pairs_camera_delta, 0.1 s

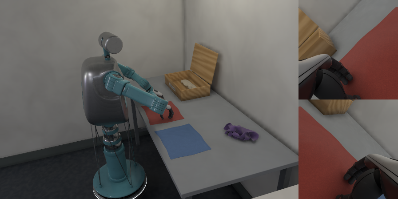R 127 133 1838, 7 90 44, 97 -16 19, 37, tips 15 21 124, 21 72 126, 4 72 126. L 75 38 2042, 7 89 44, -97 16 -18, 36, tips 15 -21 124, 21 -73 125, 4 -72 125. Base. Camera 963, -8 -89 -44

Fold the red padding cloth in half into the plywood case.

R: position x=+0 y=+2 z=+1 rotation rx=+0.1 ry=+0.0 rz=+0.0 thumb thumb_x=+0 thumb_y=+0 thumb_z=+0 index index_x=+0 index_y=+0 index_z=+0 middle middle_x=+0 middle_y=+0 middle_z=+0 | L: position x=+0 y=+2 z=+1 rotation rx=-0.1 ry=+0.1 rz=-0.1 grip=+1 thumb thumb_x=+0 thumb_y=+0 thumb_z=+0 index index_x=+0 index_y=+0 index_z=+0 middle middle_x=+0 middle_y=+0 middle_z=+0 | base forward=+0 left=+0 turn_left=+0.0
